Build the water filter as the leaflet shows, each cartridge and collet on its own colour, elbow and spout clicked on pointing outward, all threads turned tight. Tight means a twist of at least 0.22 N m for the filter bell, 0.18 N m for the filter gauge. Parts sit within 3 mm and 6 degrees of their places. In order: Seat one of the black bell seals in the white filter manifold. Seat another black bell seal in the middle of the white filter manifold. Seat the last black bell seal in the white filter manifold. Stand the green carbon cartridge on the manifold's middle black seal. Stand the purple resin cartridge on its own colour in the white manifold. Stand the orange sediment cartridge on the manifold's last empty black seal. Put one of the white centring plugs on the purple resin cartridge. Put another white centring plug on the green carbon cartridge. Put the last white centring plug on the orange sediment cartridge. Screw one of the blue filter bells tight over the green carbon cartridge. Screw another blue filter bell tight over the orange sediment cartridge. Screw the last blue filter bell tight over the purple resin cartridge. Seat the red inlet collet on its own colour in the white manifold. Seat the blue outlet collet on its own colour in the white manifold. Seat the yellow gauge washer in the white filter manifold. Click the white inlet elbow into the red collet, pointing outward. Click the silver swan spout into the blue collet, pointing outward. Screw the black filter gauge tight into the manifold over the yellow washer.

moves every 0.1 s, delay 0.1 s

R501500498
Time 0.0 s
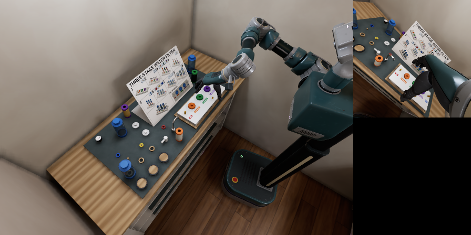C556 R538666395500600500410501543096t515488623i521606624m504606625r487607622l472604602e596624459

hold
Ri501500500r500489501l500498501
Ri502500500m501500500r500458494l502476507
R500499499m502500500r502436467l506446496
Rm502500500r503447447l507438468
Ri501500500r502475452l504460454
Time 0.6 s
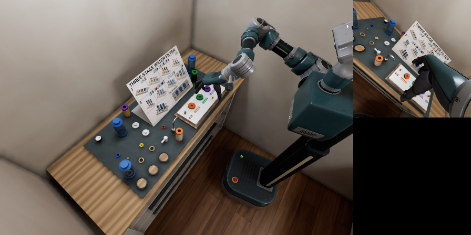C556 R538666395501600500410501543096t515488623i523605624m505606625r488552605l476565607e596624459

Rl502486464
hold
Rr500500498l501500497
Rr500500499l501500498 B502503503
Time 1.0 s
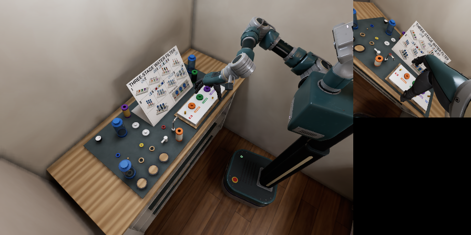C556 R537666395501600500410501543096t515488623i524605624m506606625r490540567l478538564e596624459

Rl501500498 B506510510
B512521521
Rl500500498 B517532532
B522542542
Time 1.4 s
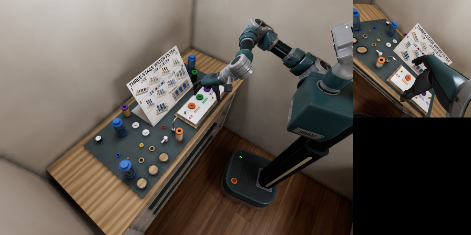C556 R532666388500600499408500540096t515488623i524605624m506606625r490540566l479538562e584624451

B527551549
Rl500501499 B530557555
B532562559
B532564562
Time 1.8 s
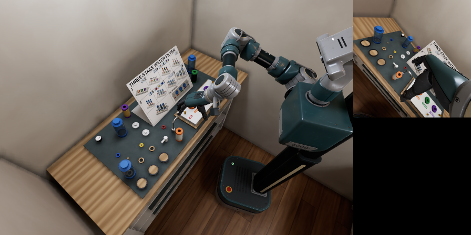C556 R515666360501600500404501529096t515488623i524605624m506606625r490540566l479538560e562624432

B532564563
B531562562
B530558558
B527553552
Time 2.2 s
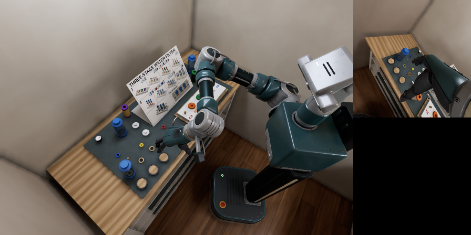C556 R496666317501600500401501512096t515488623i524605624m506606625r490540566l478539560e531624397

B524545544
B519537536
B515526526
B509515516
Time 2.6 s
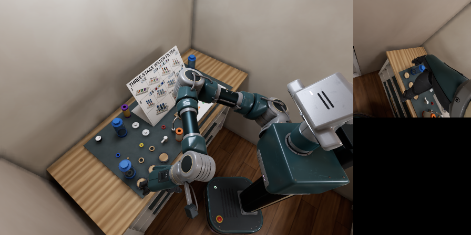C556 R487666283501600500400501499096t515488623i524605624m506606625r490540566l478539560e511624366

hold
hold
hold
hold
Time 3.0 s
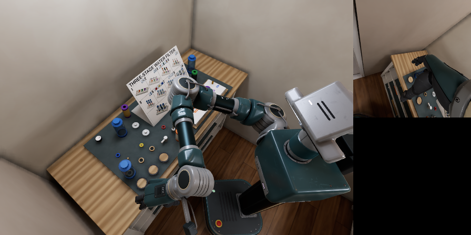C556 R486666276501600500400501496096t515488623i524605624m506606625r490540566l478539560e507624360

hold
hold
hold
hold
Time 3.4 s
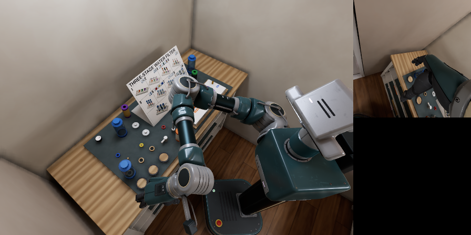C556 R486666276501600500400501496096t515488623i524605624m506606625r490540566l478539560e507624360

hold
R500497502t500504501i500493501m500496500
R499496507500501500500t500510501i500487501m500490500
R495507518500502500500t500511501i500486501m500488500
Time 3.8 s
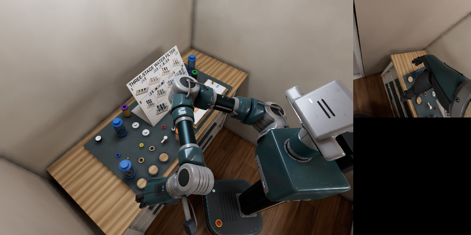C556 R486666276501600500400501496096t515488623i524604625m506606625r490540566l478539560e507624360

R492523528500503500500t500512500i500489500m500488500
R489536536500503500500t500507500i500496500m500490500
R488539538500503500500t500506500i500497500m500495500
R488539539500504501500i500499500m500499500
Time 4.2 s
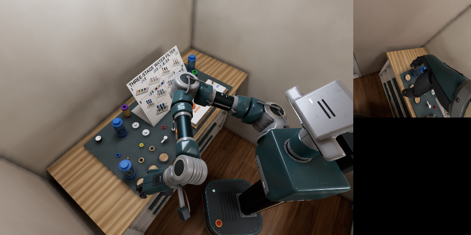C556 R483673286501600500400501499072t515502624i524589626m506591625r490540566l478539560e508628370

R489539538500504501500t500511500i500495500m500497500r500500498l501500499
R489540538500504500500t500502500i500499500m500498500r500500499l501500500
R488540538501504500500t500509500i500496500m500494500r500500499l500500499
R488540539501504500500t500496500i500502500m501500500r500500501l500500501
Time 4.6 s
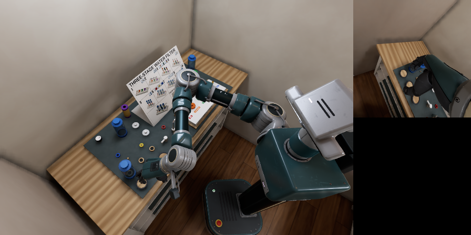C556 R477691304501600499400501505062t515509624i524586626m506587625r490540565l479539559e513640387

R488539539500504501500m500501500l500500501
R488540537500503501500m500502500l501500500
R489542534500503501500
R492543525500503500500
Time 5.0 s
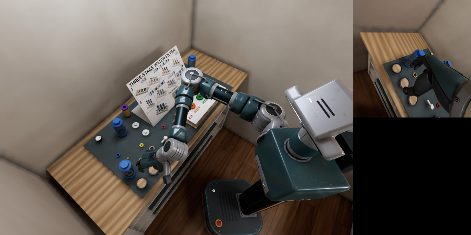C556 R472705318500600500400500509065t515507624i524587626m506587625r490540566l479539560e518646396

R496542516
R498532507
R500521502
R500509500
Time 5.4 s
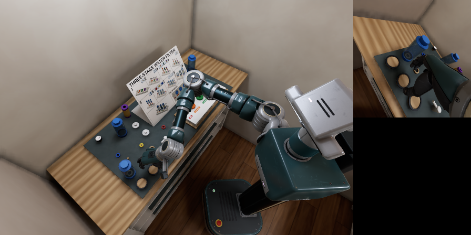C556 R470721326500600500401500512066t515506624i524587626m506587625r490540566l479539560e522654400

R501503499
hold
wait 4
R502499498
hold
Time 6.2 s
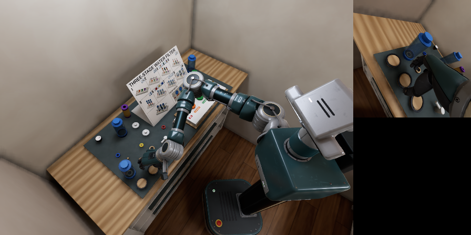C556 R470724326500600500401500512066t515506624i524587626m506587625r490540566l479539560e522655400

hold
hold
R502505500
R503511500
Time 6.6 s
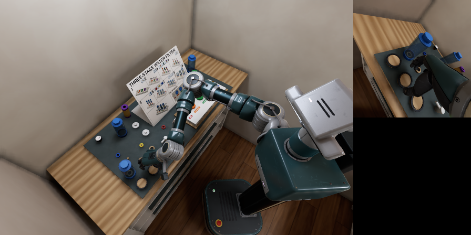C556 R470724326500600500401500512066t515506624i524587626m506587625r490540566l479539560e522655400

R503517499
R502518499
R501517499
R501513499
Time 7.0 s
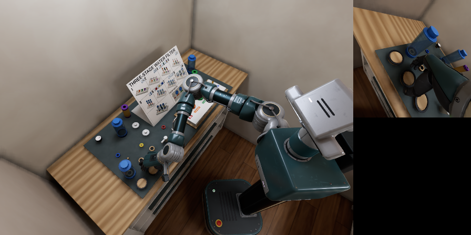C556 R471730326500600500401500512066t515506624i524587626m506587625r490540566l479539560e522658399

R501507499
R501502499
hold
hold
hold
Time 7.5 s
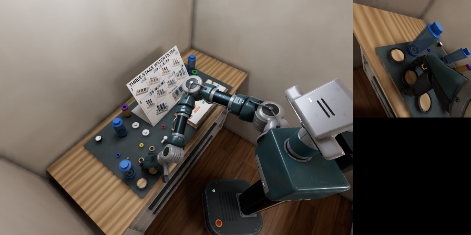C556 R471733326500600500401500512066t515506624i524587626m506587625r490540566l479539560e522660399

R501500499
R501501499
hold
hold
hold
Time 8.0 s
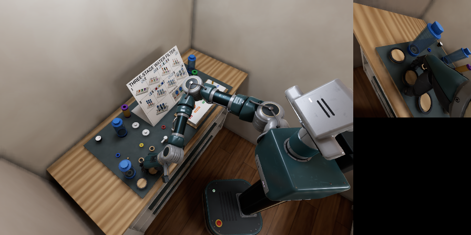C556 R470733326500600500401500512066t515506624i524587626m506587625r490540566l479539560e522660398

R501500499
R501501499
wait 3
R501498499
R501496499
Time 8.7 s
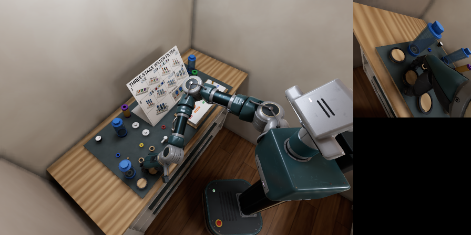C556 R471734326500600500401500512066t515506624i524587626m506587625r490540566l479539560e522661398

hold
Rt500503500i500498500m500497500
Rt500506500i500496500m500495500
Ri500496500m500495500
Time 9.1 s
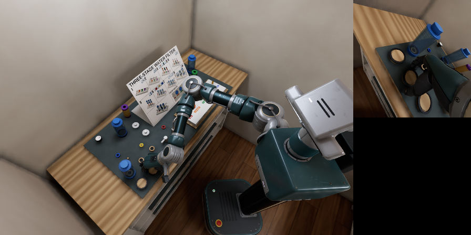C556 R471733326500600500401500512064t515507624i524586626m506586625r490540566l479539560e522660398

Rt500505500i500496500m500495500
Rt500504500i500496500m500495500
Rt500499500i500495500m501500500
Ri500495500m500501500
Ri500495500
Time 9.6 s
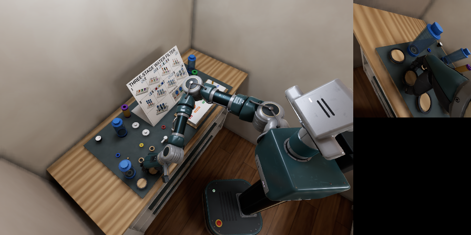C556 R471733326500600500401500512055t515511624i524580626m506582626r490540566l479539560e522660398

Rt500502500i500499500m500499500
Rt500507500i500498500m500496500r500500498l500500499
Rt500509499i500497499m500495499r500500497l500500497
Ri500496499
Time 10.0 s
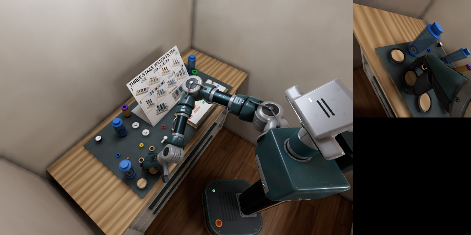C556 R470733326500600500401500512053t515511624i524579626m506581626r490540565l479539559e522660398

R501494499i499495499m500495499r500500497
R501485500r500500497l501501498
R501470500l501501498
R501455500t501508500i500496500m500496499r500500497l501501498
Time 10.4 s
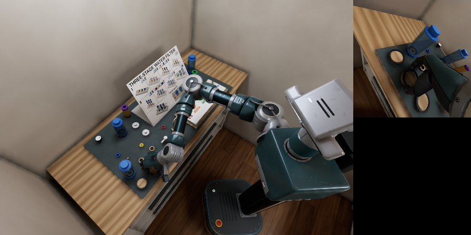C556 R471729326500600500401500512052t515511624i523578625m506580625r490540562l479540556e522659399

R502444502500501500500l500500498e503469508
R505441508501502500500e507468512
R509447520501504500500r500501498l500501498
R514459534500507500500
